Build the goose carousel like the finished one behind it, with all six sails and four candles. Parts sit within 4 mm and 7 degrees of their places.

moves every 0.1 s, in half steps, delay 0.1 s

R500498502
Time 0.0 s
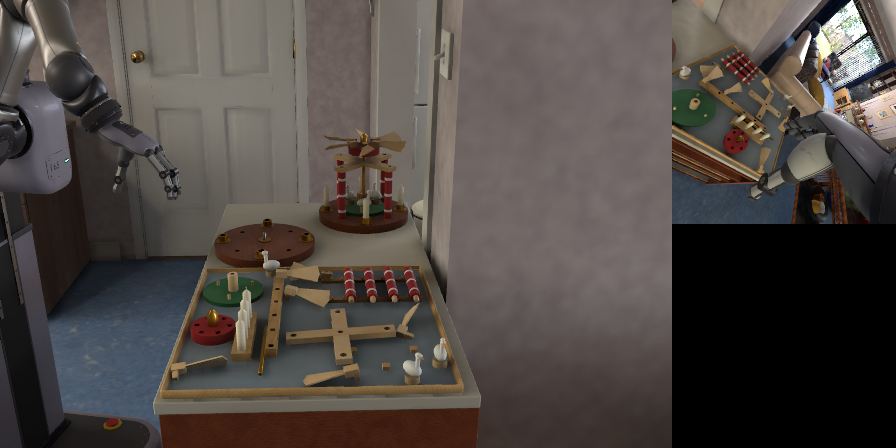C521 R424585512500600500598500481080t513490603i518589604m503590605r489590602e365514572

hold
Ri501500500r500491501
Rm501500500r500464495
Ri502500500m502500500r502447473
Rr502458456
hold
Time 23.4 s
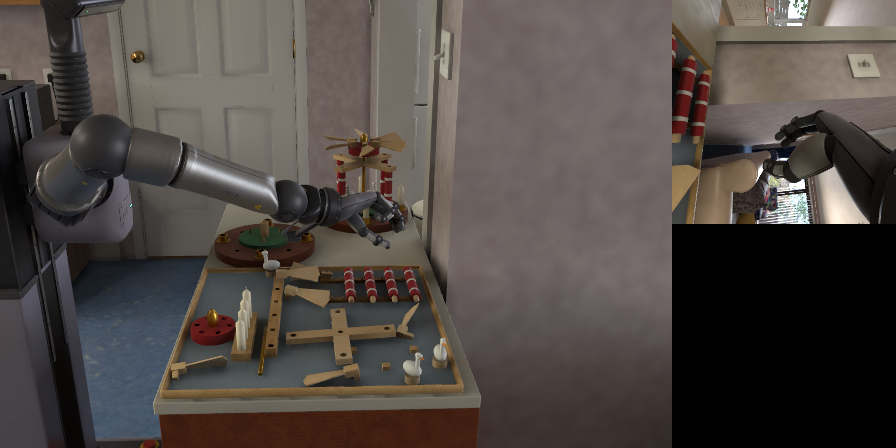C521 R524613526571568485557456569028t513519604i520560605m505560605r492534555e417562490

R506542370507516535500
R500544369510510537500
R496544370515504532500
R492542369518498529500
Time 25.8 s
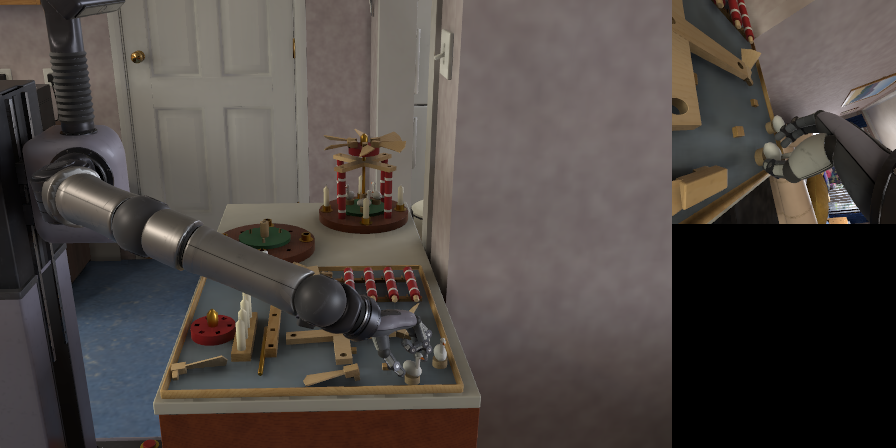C521 R527643475538593499574470560028t513519604i520560605m505560605r492534555e429593489

Rt500504500i500497500m500495500
R498498502t500505500i500496500
Rm500495500
Rt500504500i500496500m500495500
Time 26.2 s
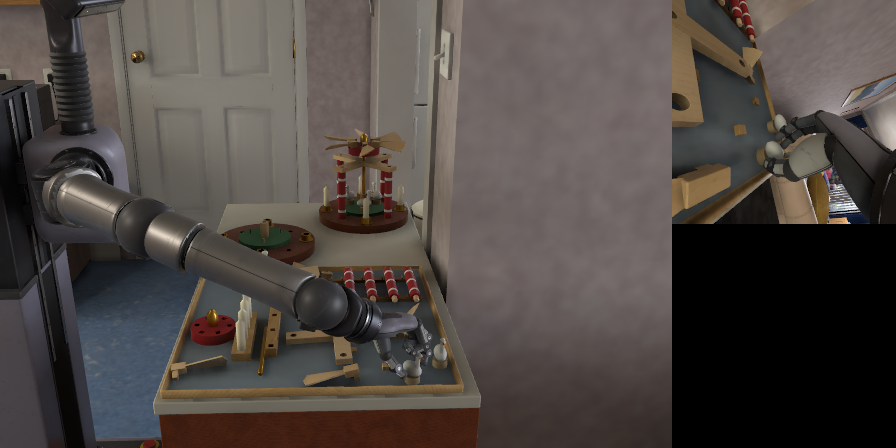C521 R527643475538593499574470560022t513522604i520558605m505556605r492534555e430593489

Rt499504500i500496500m500495500
Rt499504500i500496500m500497500
Rt500499500i500496500m500500499
Rt500504499i500499500m500497499
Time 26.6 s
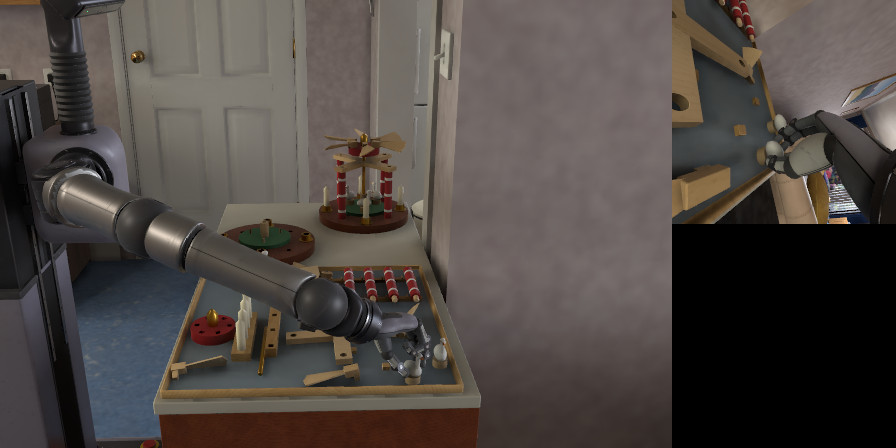C521 R528643475538593499574470560016t513525605i520553605m505553606r492534555e430593489

Rt501511497i499497499m500493498r500500498
Rt501518494i499494497m500491496
Rm500491496r500500497
Ri499493498m500491496
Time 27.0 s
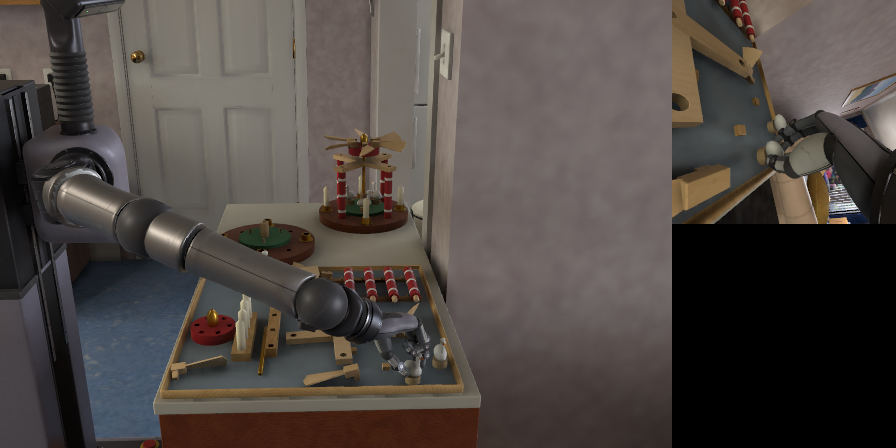C521 R528643475538593499574470560013t513526604i520553605m505552606r492534554e430593489

Rt501517494r500500498
Rm499490496r500500498
hold
Rr500500498
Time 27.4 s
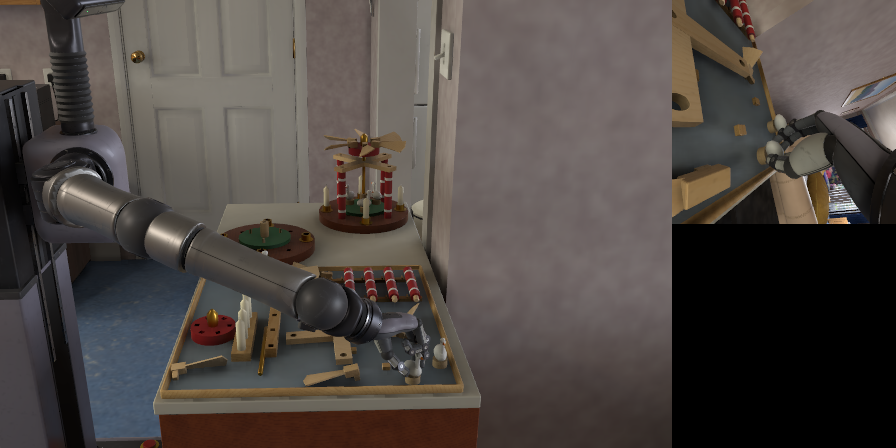C521 R528643475538593499574470560013t513527604i520552605m505552606r492534551e430593489

hold
Ri499492497r500501498
R498496502t501518494r500501498
R498478502
R496460503r500501499
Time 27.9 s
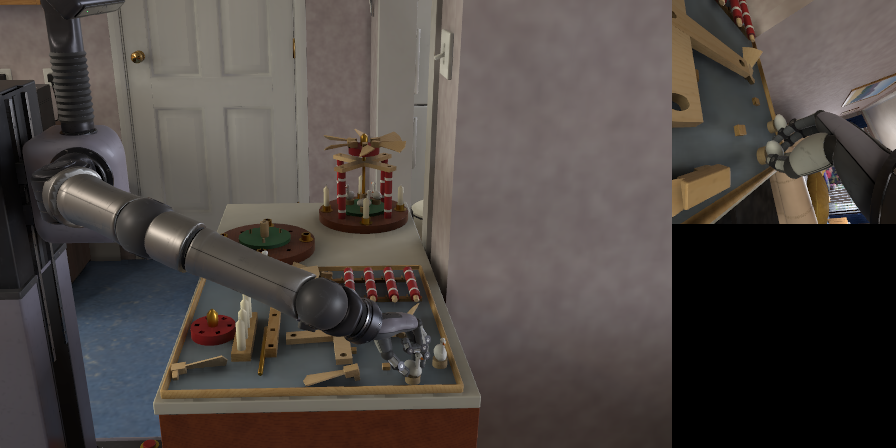C521 R528643475538593499574470560013t513526604i520552605m505552606r492535548e430593489

R495444503
R493444506
R495458505
hold
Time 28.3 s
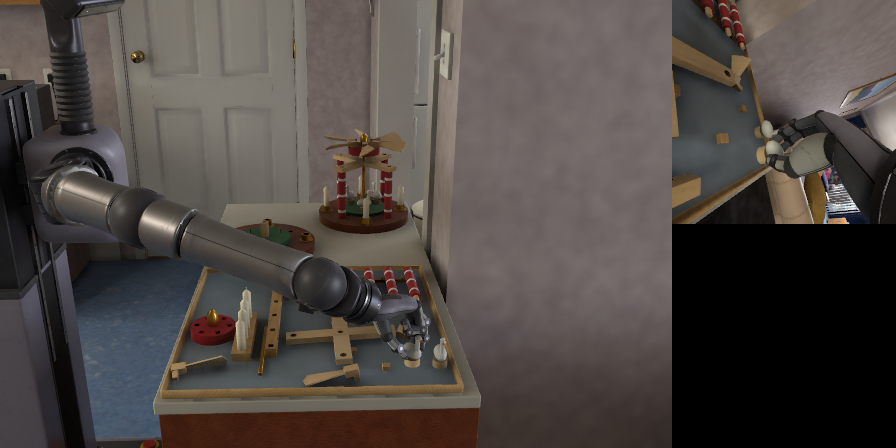C521 R527635475538593499574470560013t513526604i520552605m505551606r492535548e428589488

hold
hold
B500501500
B500510500
B500525500
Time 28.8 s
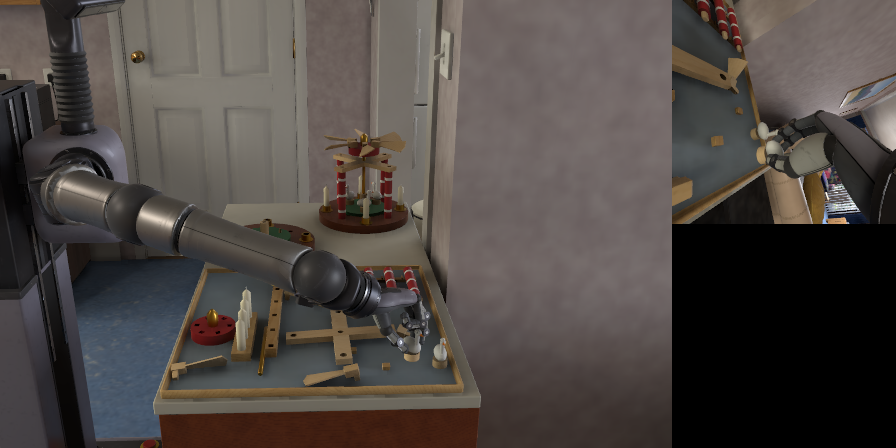C521 R527634475538593499574470560013t513526604i520552605m505551606r492535548e427587488

B500539500
B500545501
B500540501
B500526500
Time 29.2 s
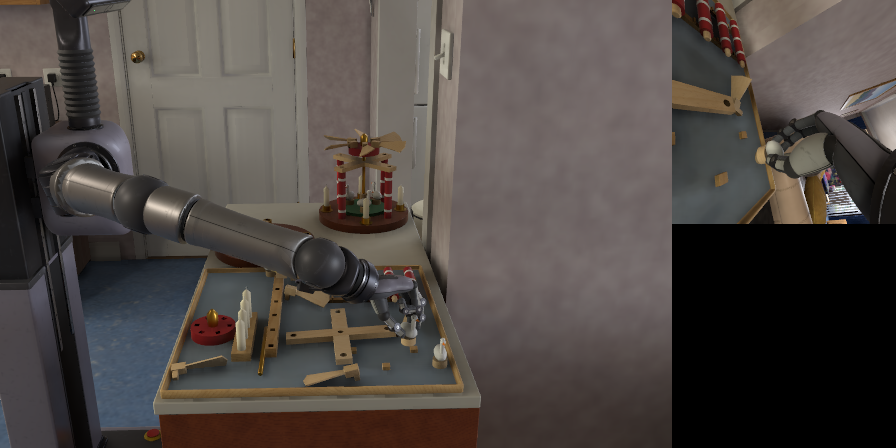C521 R527633489538593499574470560013t513526604i520552605m505551606r492535548e427587501

R496502493
hold
hold
hold
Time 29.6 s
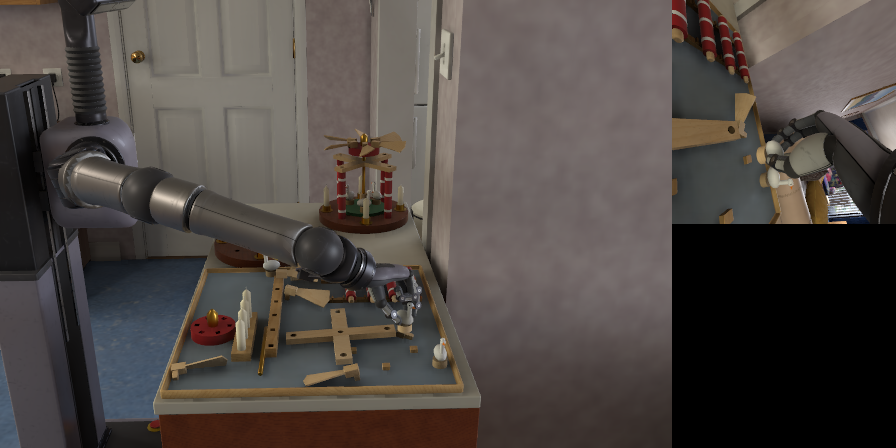C521 R526634496538593499574470560013t513526604i520552605m505551606r492535548e427587508

hold
hold
hold
hold
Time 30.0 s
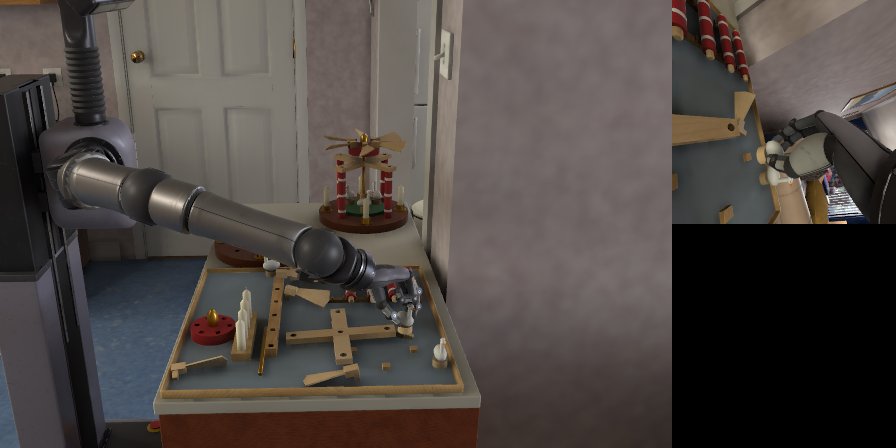C521 R526633495538593499574470560013t513526604i520552605m505551606r492535548e427587507

R490494522509502494500
R481488547520506488500
R467480578533510481500
R457474601544514475500
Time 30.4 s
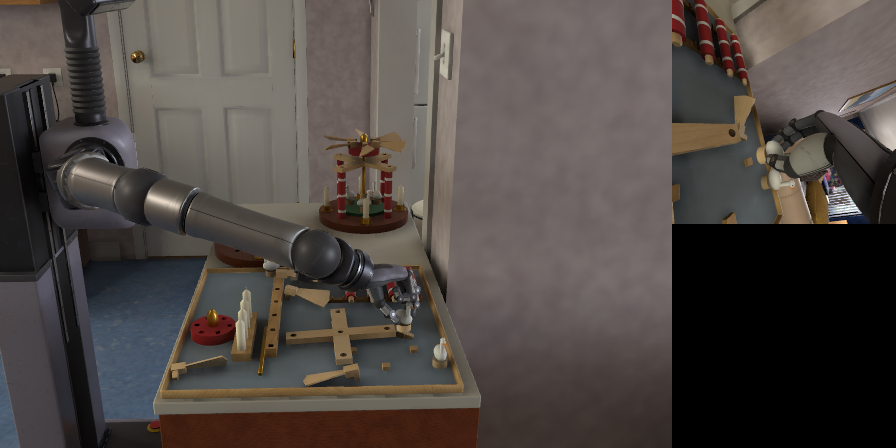C521 R525633498540592503574466558013t513526604i520552605m505551606r492535548e423586505

R453468618550516475500
R452464624553516479500
R455460628551514488500
R457458627550514496500
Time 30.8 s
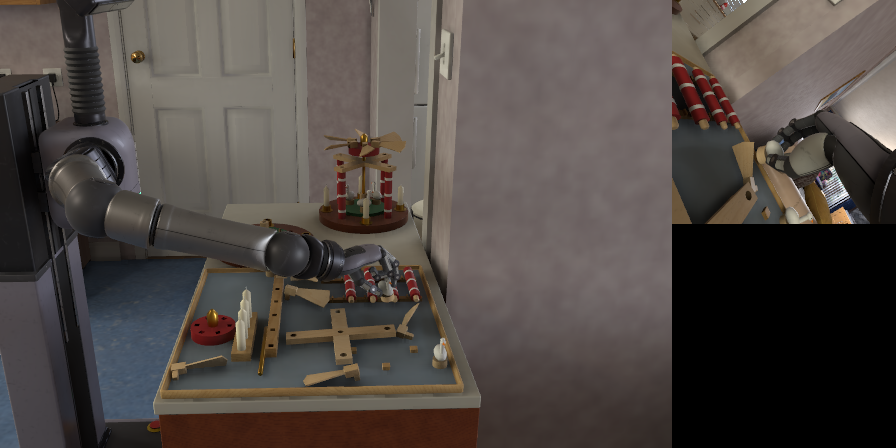C521 R519628517553582522572443538013t513526604i520552605m505551606r492535548e408588495

R456456625547516503500
R456454623547516509500
R451452622544518517500
R449452623540518525500
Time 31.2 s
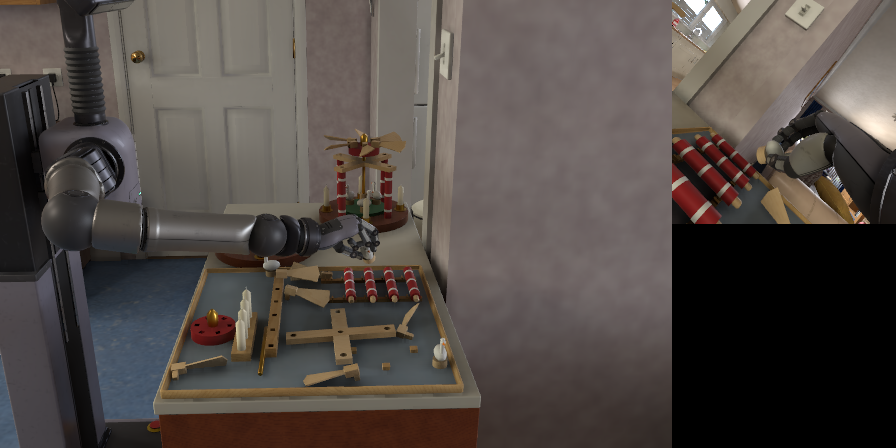C521 R511621538556573539575435513013t513526604i520552605m505551606r492535548e401591493

R441456620533520532500e507472505
R435464619526522538500
R426474615515524544500
R419482612505524546500
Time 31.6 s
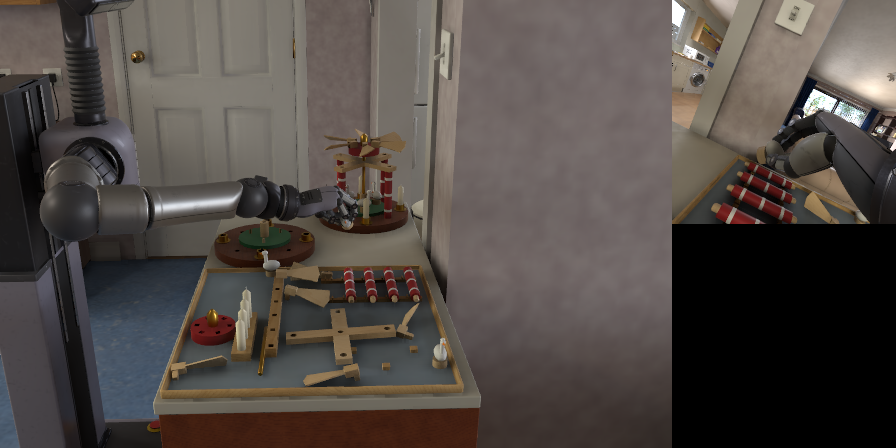C521 R501613559549572548585448490012t513527604i520552605m505551606r492535548e402587493

R410494608493526546500
R405504603484528544500
R402516598473530540500
R401526596465530538500
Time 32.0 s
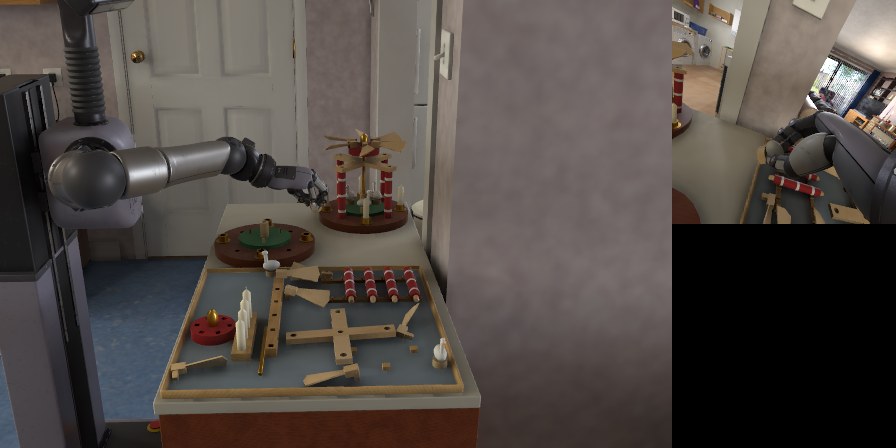C521 R486612577535584541593472477012t513527604i520552605m505551606r492535548e410575500

R401532596457530531500
R404536599450528526500e592406681
R409540604444526517500
R414544609442524514500
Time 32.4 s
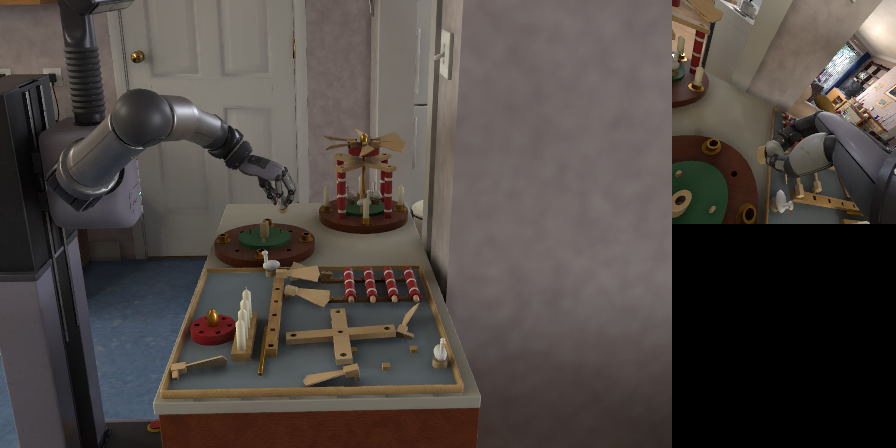C521 R469617592523596515592484465012t513527604i520552605m505551606r492535548e425556523

R418548611441522510500
R425552603444520507500e510496739
R444558577458514504500e495510685
R464556546476508503500
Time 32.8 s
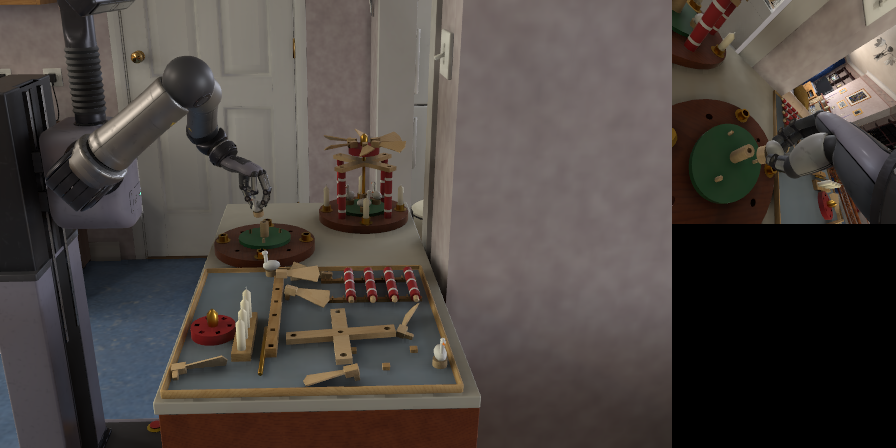C521 R455625609516597479588477459012t513527604i520552605m505551606r492535548e434550563

R483542518
R495522503498502500500
hold
hold
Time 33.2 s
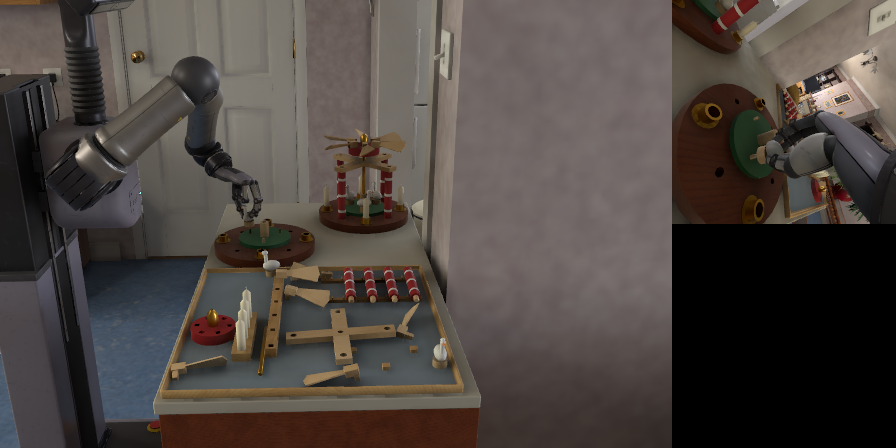C521 R450633614514594468586473458012t513527604i520552605m505551606r492535548e433553578

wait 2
R500498500
hold
R502498500
hold
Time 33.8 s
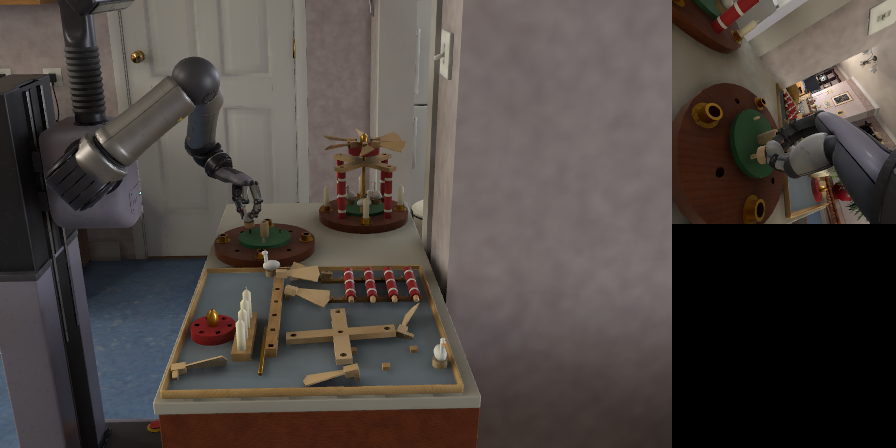C521 R450633614514594468586473458012t513527604i520552605m505551606r492535548e433553579

hold
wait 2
R500502500498500502500
R502506502496500509500
R502510502494500509500
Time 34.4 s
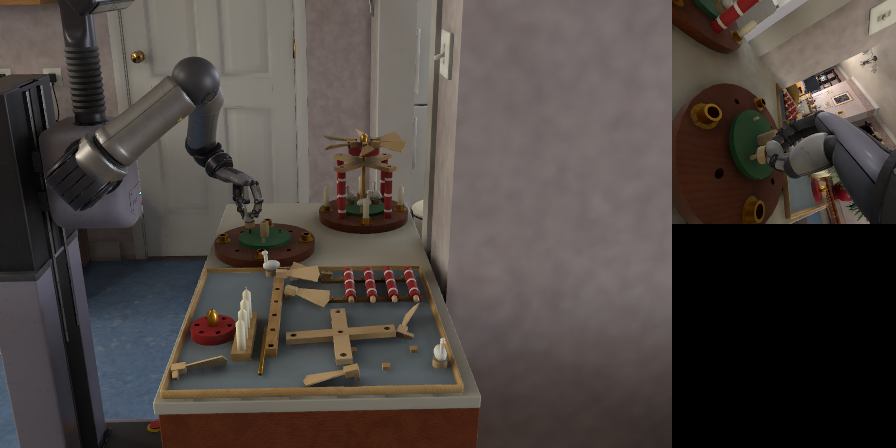C521 R451633614514594468586473458012t513527604i520552605m505551606r492535548e434553578

R502510502
R500510502
R498508500
R498508500
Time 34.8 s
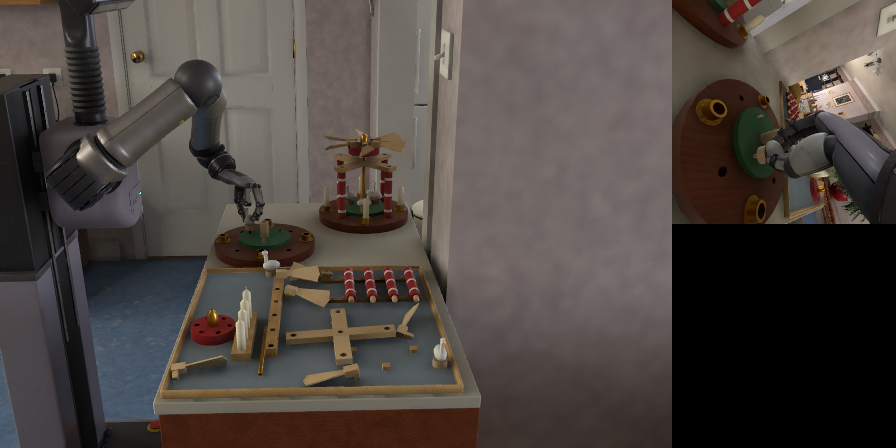C521 R451635614510593465588475458012t513527604i520552605m505551606r492535548e434555579

R498508500
R500510500
R500510500
R500508500
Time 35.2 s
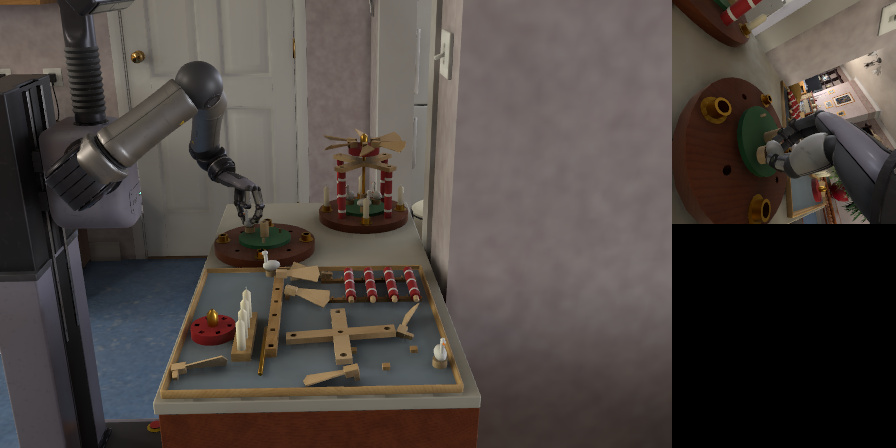C521 R451636614510593465587475458012t513527604i520552605m505551606r492535548e435555580

hold
hold
hold
hold
hold
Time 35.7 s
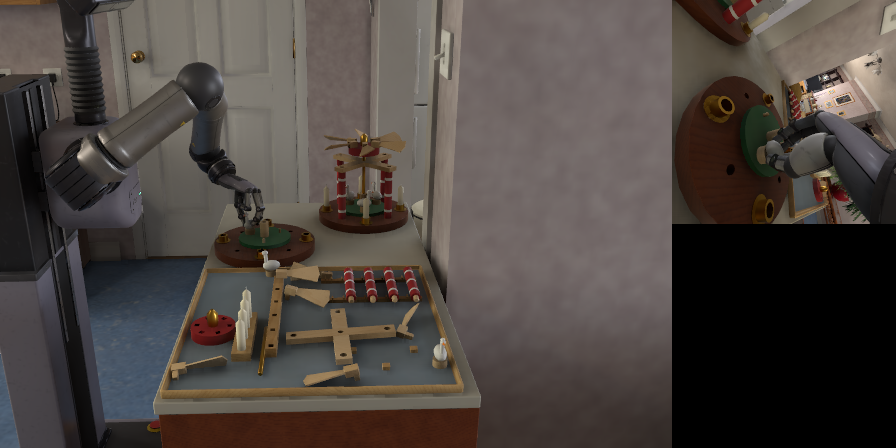C521 R451637614510593465587475458012t513526604i520552605m505551606r492535548e435556580

R498502500
hold
hold
hold
Rt501514495i498494498m500493497r500501499
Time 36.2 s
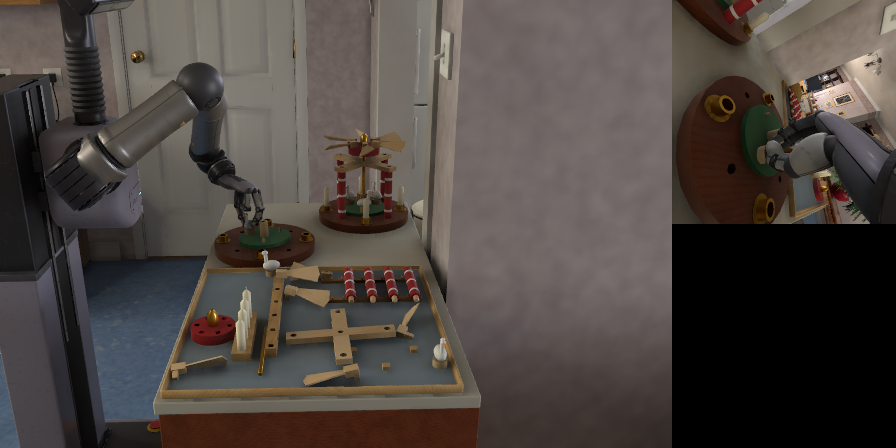C521 R451638614510593465587475458012t513526604i520552605m505551605r492535548e435556580

Rt500505498i499498499m500498499r500500499
Rt500499500i500501500m500501500r500499500
Rt500498500i501502500m500502500r500499501
Rt500497500i501503500m500503500
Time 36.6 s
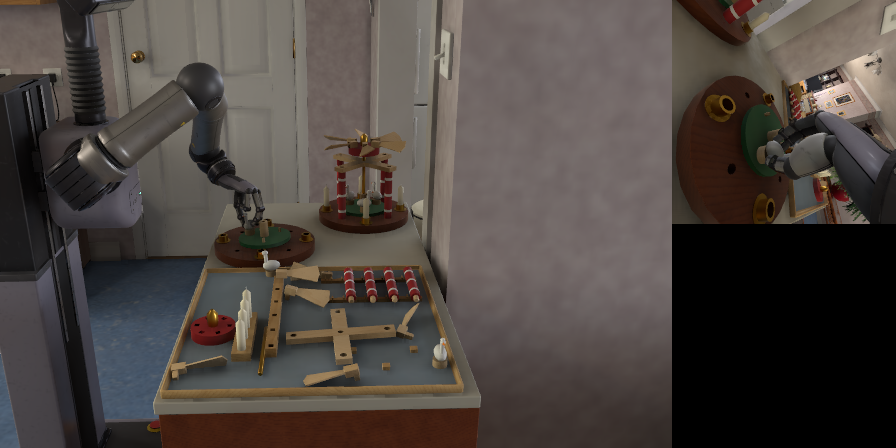C521 R451638614510593465587475458016t513524604i520553605m505553606r492535547e435556580

Rm500503500
Ri500501500
Rm500502500r500500503
R498496502r500499505
R498480509i500501501
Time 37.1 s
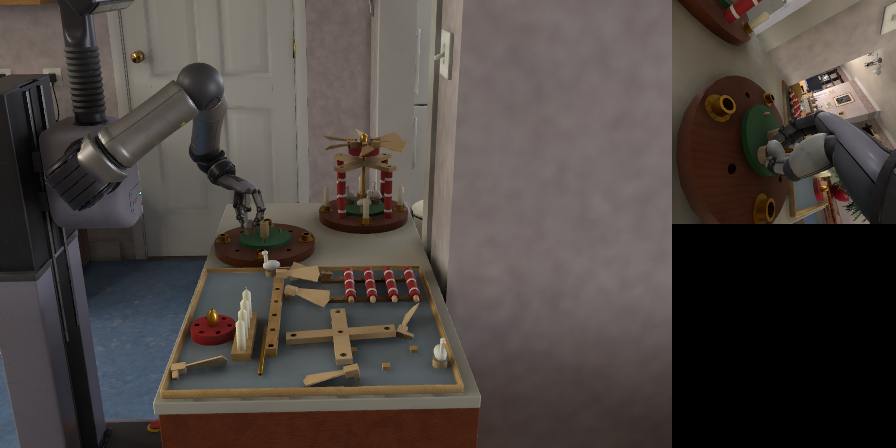C521 R451638614510593465588475458021t513522604i520555605m505556606r492535548e435556580

R495460515t500496500i500505501m500504500r500499503
R491438518500500502500t500493500i500507500m500507499r500500503
R491422516t500494500m500506500e471458486
R494420509e460448486
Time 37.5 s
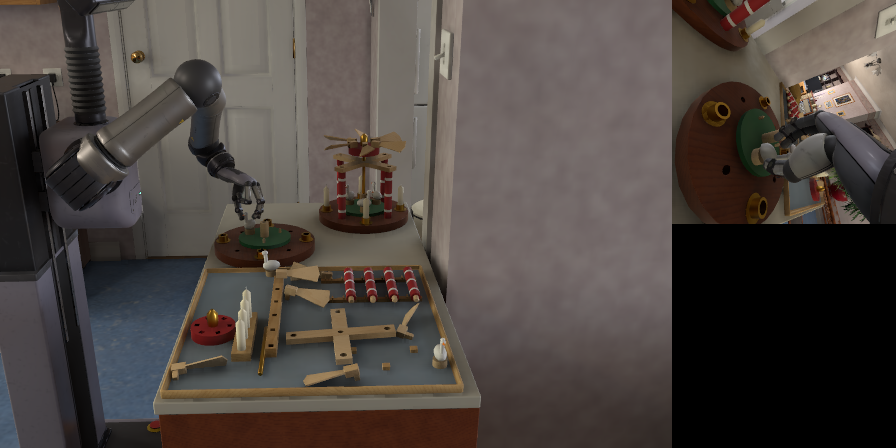C521 R450632616510593466588476458028t513519604i520559605m505560605r492534554e434554580

R497430505r500500501e461452488
R498454502e476472491
hold
hold
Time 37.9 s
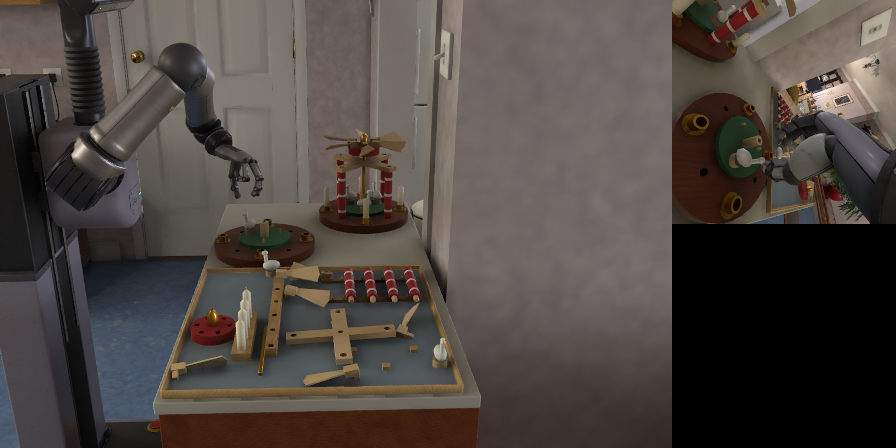C521 R449620617509593466588476458035t513516604i520562605m505563606r492534555e428546577

hold
hold
B500499500
B500493500
B500481500
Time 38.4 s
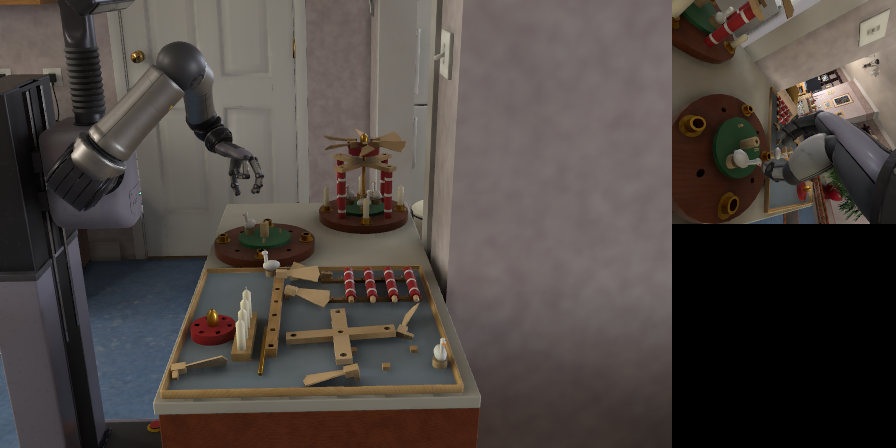C521 R449620617509593466588476458035t513516604i520563605m505563606r492534555e428546577

B500467500
B500455500
B500445500
B500438499
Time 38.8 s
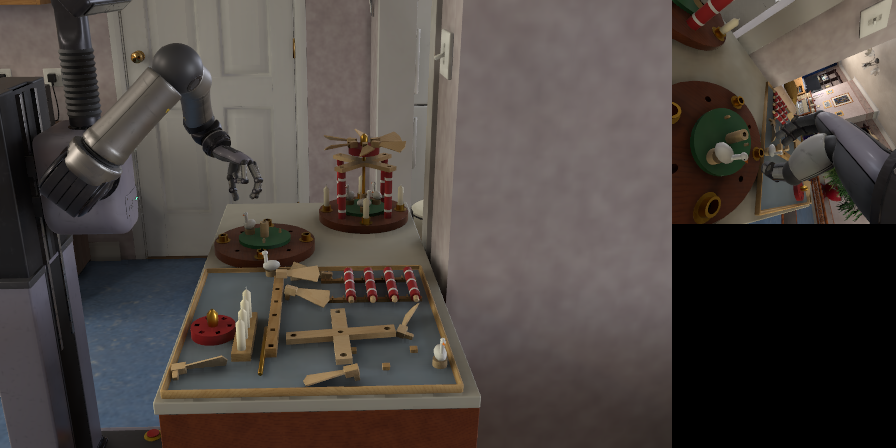C521 R450620606509593465588476458035t513516604i520563605m505563606r492534555e428546565

B500435499
B500434500
B500437500
B500442500
